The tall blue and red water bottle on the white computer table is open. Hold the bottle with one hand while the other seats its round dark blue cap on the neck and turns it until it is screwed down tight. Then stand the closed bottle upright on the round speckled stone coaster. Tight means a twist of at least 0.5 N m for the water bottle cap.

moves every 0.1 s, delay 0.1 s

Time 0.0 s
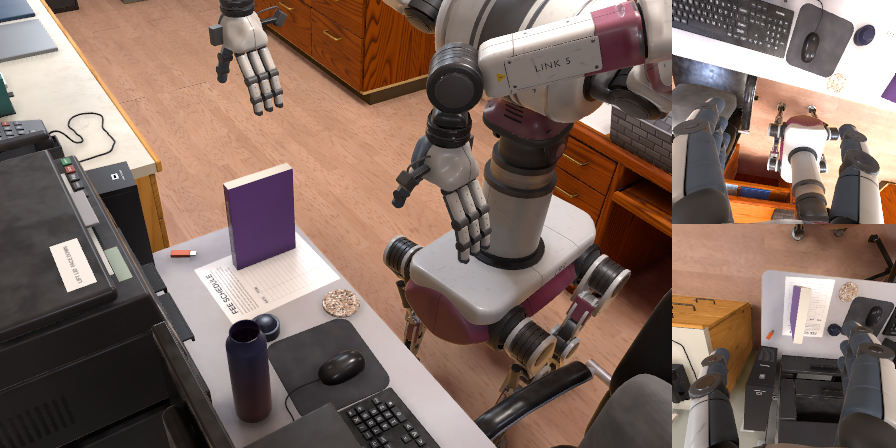C540 R459641517500600500566500425126t500425645i523574647m500574647r477574647e479581594 L539652432500600500434500575126t500576645i523426647m500426647r477426647e614569424

hold
Le499493506
Le495483516
Le492477524
Le490476528
Rt500501500i500499500m500499500r500499500 Lt500498500i500502500m500502500r500502500e490478528
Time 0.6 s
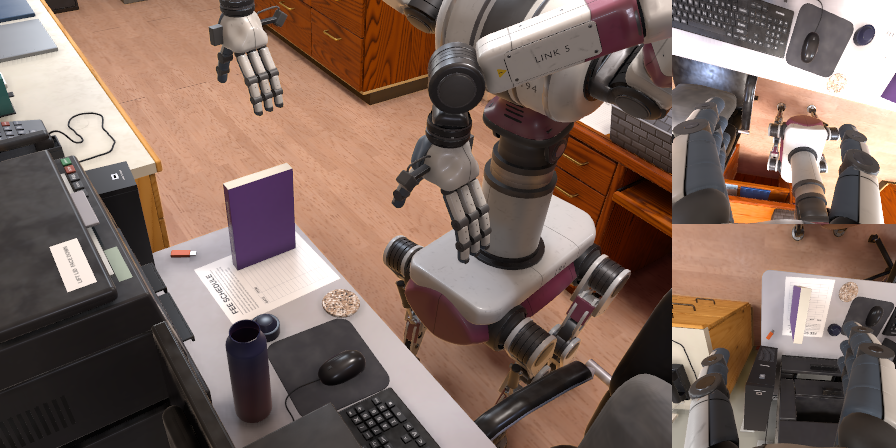C540 R459641517500600500566500425126t500425645i523574647m500574647r477574647e479581594 L539652432500600500434500575126t500576645i523426647m500426647r477426647e613563429

R501502494500494500500t500510500i500490500m500490500r500490500 L497502498501505503500t500490500i500510500m500510500r500510500
R503507488500486500500t500512500i500488500m500488500r500488500 L492507497503512506500t500488500i500512500m500512500r500512500
R504514476500473500500t500511499i500489499m500489499r500489499 L485516493504524512500t500489500i500511500m500511500r500511500
R504520466500460500500t500508499i500490499m500490499r500490499 L477521490504536520500t500492500i500511500m500511500r500511500e517536460
R507523459500453500500t500507500i500489500m500489500r500489500 L473523489501542525500t500493500i500509500m500509500r500509500e522544456
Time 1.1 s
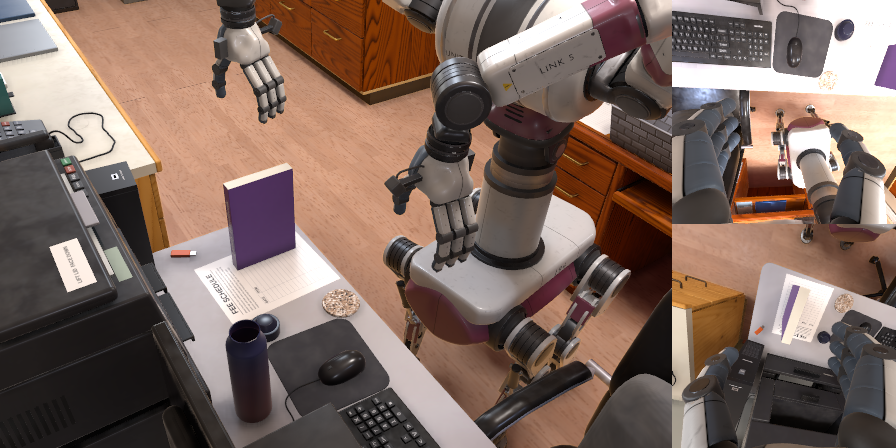C540 R460645510500600500585500447106t500437645i523560647m500560647r477560647e477582589 L534656430488599506455489589106t500563645i523439647m500439647r477439647e612562431

R509525456500451500500t500506500i500489500m500489500r500489500 L473524488498543528500t500494500i500504500m500504500r500504500e520548460
R508526454499451500500t500506500i500495500m500495500r500495500 L473524489492542530500t500494500i500503500m500503500r500503500e517544468
R507527454499451500500t500507499i500496500m500496500r500496500 L473524490487540531500t500499500i500503500m500503500r500503500e516546473
R508526454499450500500t500507500i500499500m500499500r500499500 L474522491482538531500t500504499i500500499m500500499r500500499
R509525454499450500500t500508501i500493500m500493500r500493500 L476521491478535531500t500498500i500500499m500500499r500500499
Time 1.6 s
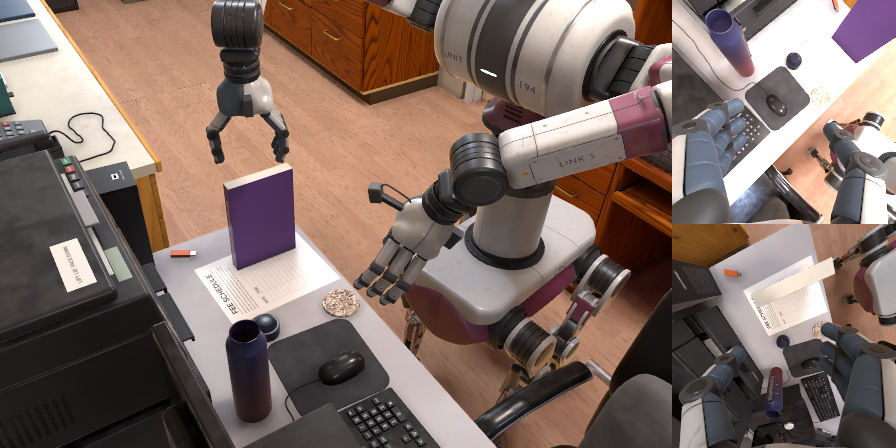C540 R464658486500600501595499532086t500446645i523549647m500549647r477549647e474589567 L519668425450585519534499594092t500557646i523447647m500447647r477447647e620585412

R508530456499451500500t500502500i500499500m500499500r500499500 L476524491474532530500t500485500i500507500m500507500r500507500
R506533457499451500500t500505500i500497500m500497500r500497500 L475523490470528529500t500497499i500501500m500501500r500501500
R505529466499458501500t500501499i500502500m500502500r500502500 L480518493471522524500t500499499
R504522476499468501500 L485512499476516517500i500497500m500497500r500497500e476488506
R502520483499474500500 L488510499480512513500e457463519
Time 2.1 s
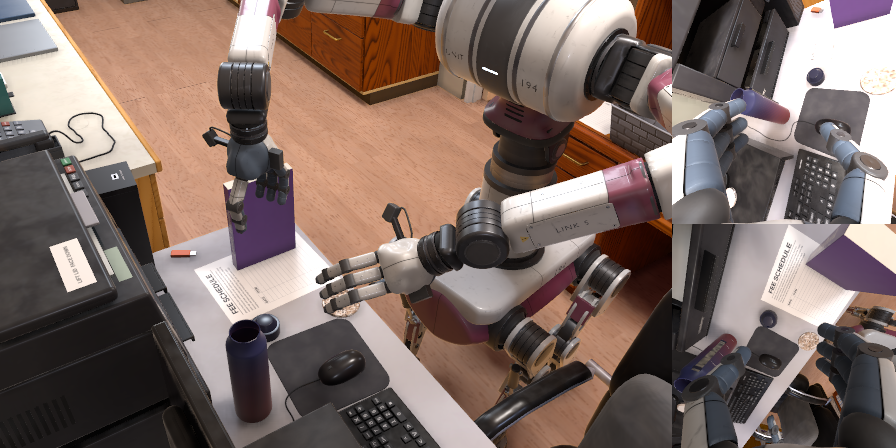C540 R468673465500600501540499592078t500451645i523546647m500546647r477546647e477601544 L507678421423562516560560553087t500553645i523449646m500449646r477449646e621603406

R502521484499476500500 L489509496481510512500t500501500e454463523
R502527483499470500500 L486510491475510514500e453479523
R504537480499460501500 L484514493466512516500e449495523
R503548481499453500500 L480518493458512517500e450509520
R502552485500451500500 L479518493454510516500e453519519
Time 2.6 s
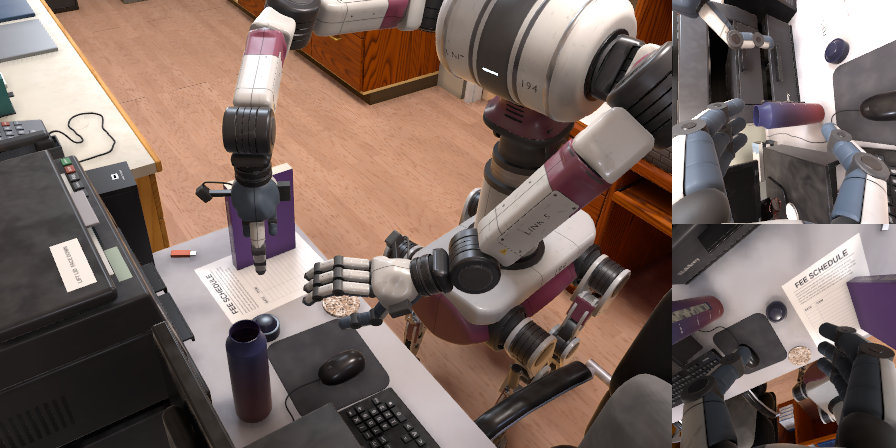C540 R469689456500600500481500598079t500451645i523548647m500548647r477548647e480612534 L499684419412546507547588504089t500554645i523448646m500448646r477448646e598591416

R502551490499451501500 L481518494453508514500e454523521
R501547495499451501500 L481515495452505512500e456526524
R500540500499458500500 L481516497451502510500
R500529500499469500500 L482517496451500508500
R499516500499482501500 L483517497451498506500
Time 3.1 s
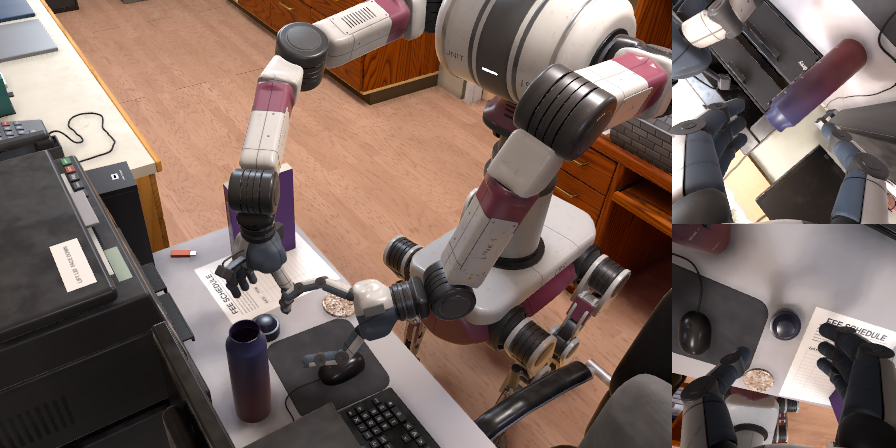C540 R470713452501600500415500553079t500451645i523548647m500548647r477548647e485629526 L489692415403522488524564427089t500554645i523448646m500448646r477448646e575603428

R500506500500493501500 L483515497451495504500
L486513498458493503500
L491510499470494502500
L495506500483496501500
L498503500
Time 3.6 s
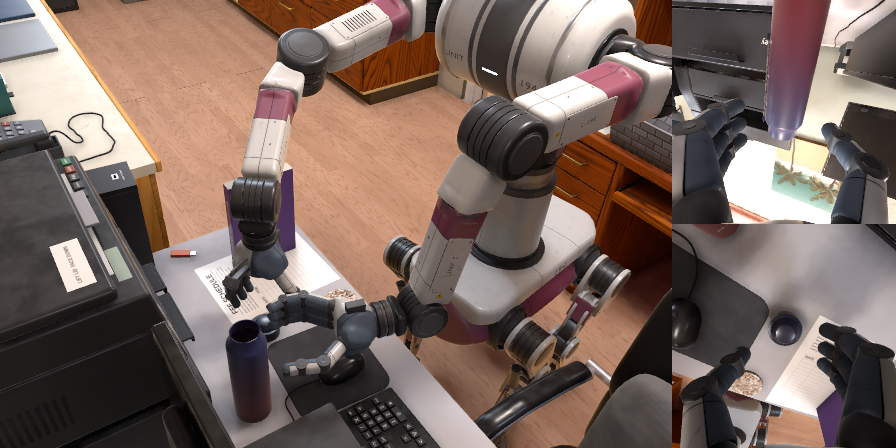C540 R470715452500600500410500544079t500451645i523548647m500548647r477548647e486632526 L482698413404501472528503404089t500554645i523448646m500448646r477448646e561621442

L500502500499499500500
hold
R500500500
hold
hold
R500502500 L495501498
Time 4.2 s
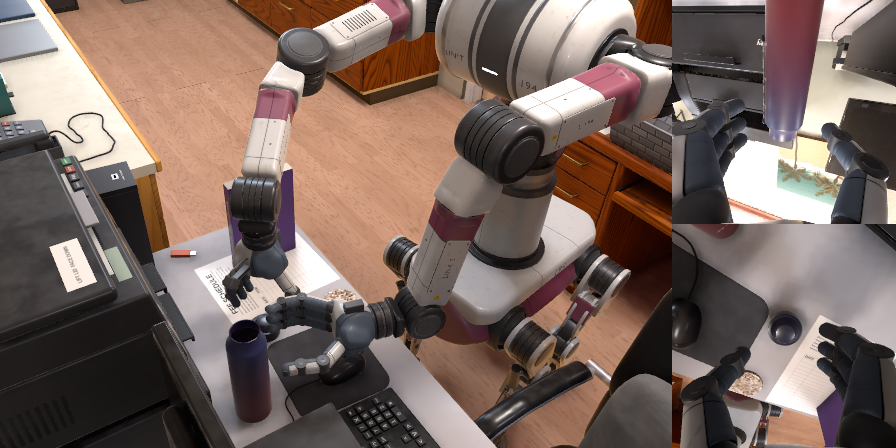C540 R470715452500600500410500544079t500451645i523548647m500548647r477548647e486632526 L482698413404500471529500404089t500554645i523448646m500448646r477448646e560623443

R499506500 L487504496
R499512500 L479507493
R499516499 L473508491500499500500t500498500i500501500m500501500r500501500
R499517499 L472508490t500490500i500510500m500510500r500510500
R499516499 L475508491t500488500i500512500m500512500r500512500
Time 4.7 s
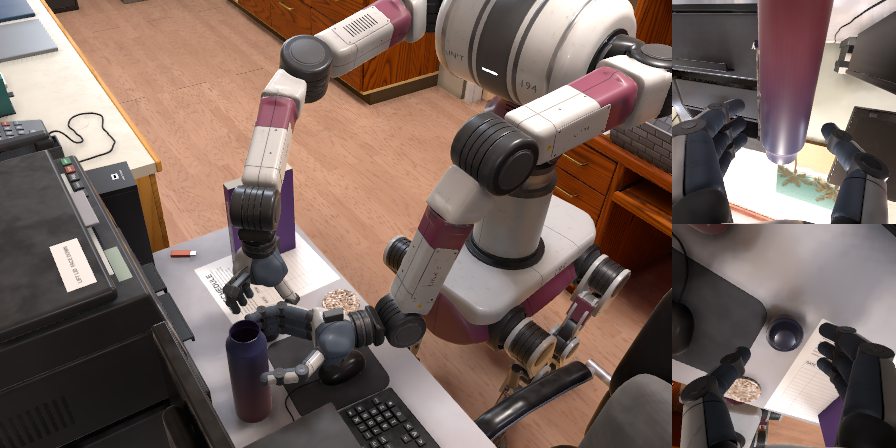C540 R469721452500600500410500544079t500451645i523548647m500548647r477548647e487635525 L472701410405500470530500405087t500553645i523448646m500448646r477448646e560629444

R499516500500500499500 L478508492t500490500i500512500m500512500r500512500
R500514500t500501500i500499500m500499500r500499500 L481508494t500493500i500511500m500511500r500511500
R500513500t500505500i500495500m500495500r500495500 L483508495i500505500m500505500r500505500
R499511500 L485507495t500495500i500505500m500505500r500505500
R500510500i500495500m500495500r500495500 L486507495
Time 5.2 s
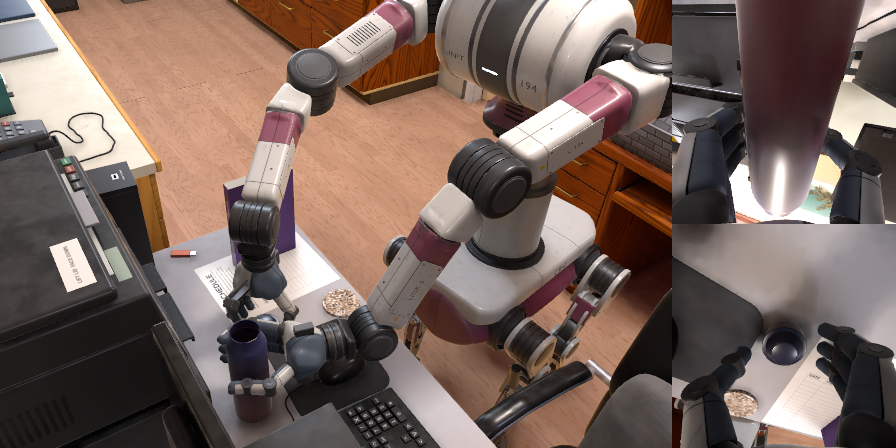C540 R469728452501600500410501544074t500453645i523545647m500545647r477545647e491640523 L461705406405500470530500405061t500542645i523464647m500464647r477464646e561642447

R500508500i500496500m500496500r500496500 L487506496t500495500
R500505499t500499500i500499500m500499500r500499500 L491504497t500499500i500501500m500501500r500501500
Rt500507500i500496500m500496500r500496500 L496502499t500493499i500504500m500504500r500504500
Rt500503500i500499500m500499500r500499500 Lt500497500i500501500m500501500r500501500
Rt500507500i500496500m500496500r500496500 Lt500494499i500503500m500503500r500503500
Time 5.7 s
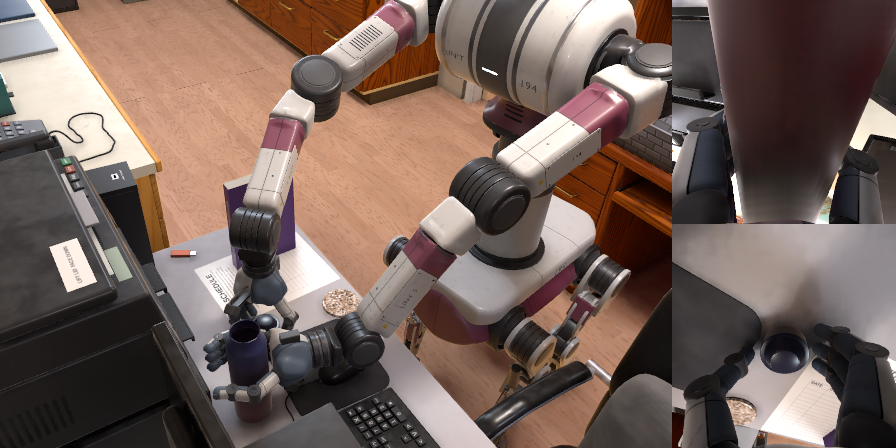C540 R469731452501600500410501544065t500457645i523540647m500540647r477540647e493643522 L457708405405500470530500405051t500536645i523467647m500467647r477467647e563652449

Rt500503500i500496500m500496500r500496500 Lt500497500i500504500m500504500r500504500
Rt500505500i500495500m500495500r500495500 Lt500495500i500505500m500505500r500505500
Rt500505500i500495500m500495500r500495500 Lt500496500i500505500m500505500r500505500
Rt500505500i500495500m500495500r500495500 Lt500496500i500505500m500505500r500505500
Rt500505500i500495500m500495500r500495500 Lt500496500i500505500m500505500r500505500
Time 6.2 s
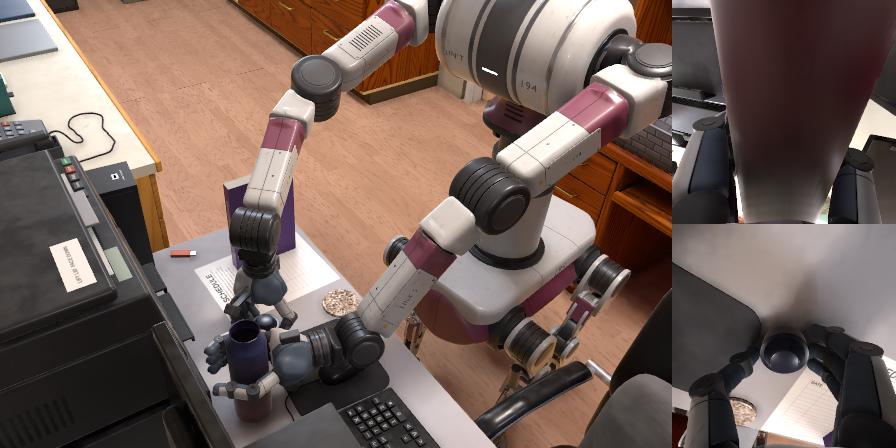C540 R469731452501600500410501544054t500463645i523535647m500535647r477535647e493643522 L457708405405500470530500405040t500530645i523473647m500473647r477473647e563652449

Rt500501500i500495500m500499500r500495500 Lt500496500i500505500m500505500r500505500
Rt500499500i500495500r500495500 Lt500496500i500505500m500505500r500505500
Ri500495500r500495500 Lt500496500i500505500m500505500r500505500
Ri500495500r500495500 Lt500496500i500505500m500505500r500505500
Ri500495500r500495500 Lt500496500i500505500m500505500r500505500
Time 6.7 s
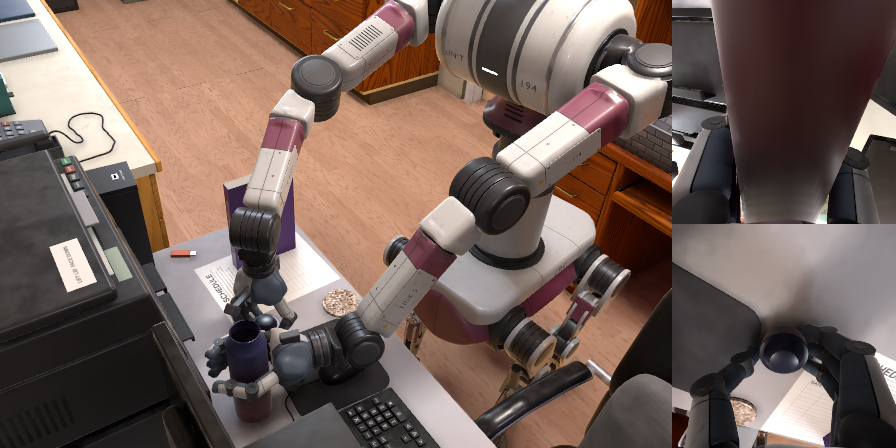C540 R469731452501600500410501544053t500464645i523528647m500534647r477528647e493643522 L457708405405500470530500405028t500525645i523480647m500480647r477480647e563652449

Ri500495500r500495500 Lt500496500i500505500m500505500r500505500
Ri500495500r500500499 Lt500501500i500505500m500505500r500505500
Ri500495500r500501500 Lt500491497i500504498m500504498r500504498
Rt500510498i500496498m500495499r500494498 Lt500479491i500510496m500510496r500510496
Rt500525494i500489497m500488498r500487497 Lt500468483i500515493m500515493r500515493
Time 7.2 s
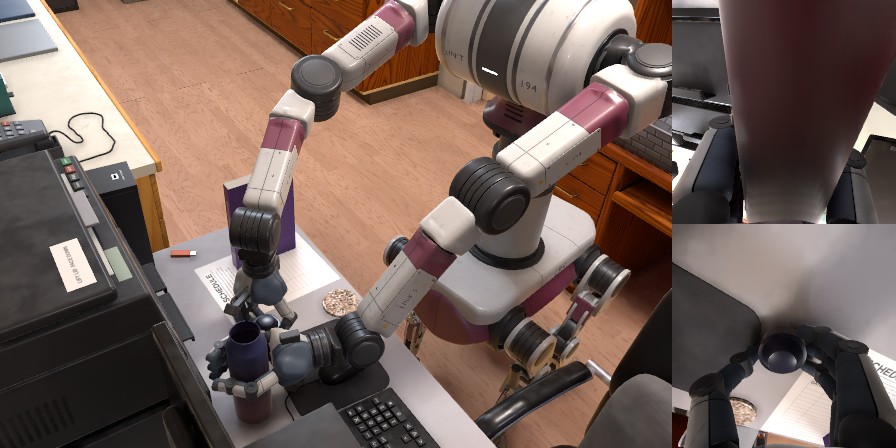C540 R469731452501600500410501544053t500462645i523523647m500534647r477526647e493643522 L457708405405500470530500405016t500520643i523486646m500486646r477486646e563652449

Rt500536487i500483494m500482496r500481494 Lt500475486i500514494m500514494r500514494
R501496501t500536486i500482493m500481495r500481494 L501496501t500478489i500513495m500513495r500513495
R502490503t500536486i500480493m500479495r500480494 L501490502i500510497m500510497r500510497
R503482504t500535487 L501480504i500508498m500508498r500508498
R504475505r500479493 L502473507
